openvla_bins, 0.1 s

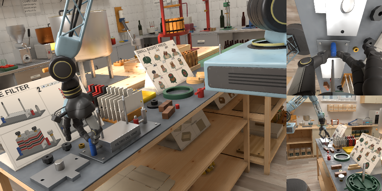R -190 150 920, 21 87 44, -77 -12 63, 14, tips 0 -22 175, 30 95 176, 0 15 177, -30 96 176. Base. Camera 472, -13 -94 -30

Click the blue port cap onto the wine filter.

128 129 128 128 128 128 1 128 131 126 128 128 128 128 123 125 128 128 128 128 128 128
